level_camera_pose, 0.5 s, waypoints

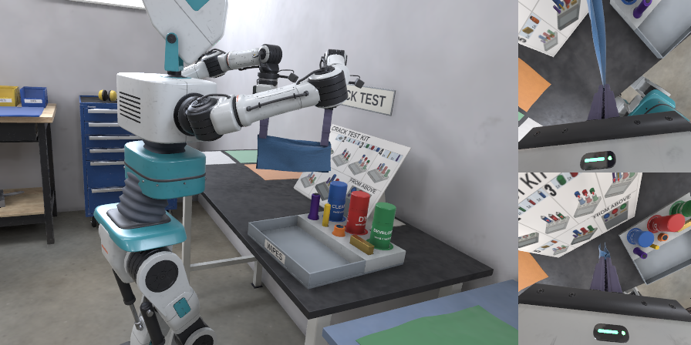R 233 240 1249, 0 100 0, -20 0 -98, 3. L 32 239 1291, -1 100 0, -20 -1 -98, 2. Base. Camera 489, 2 28 96, 100 -8 0
R558560562500600500480500402003 L508560573499600500480499402002 B500500500

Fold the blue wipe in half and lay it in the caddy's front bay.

R559560562500600499479499402001 L508560573499600500480499402001 B500500319
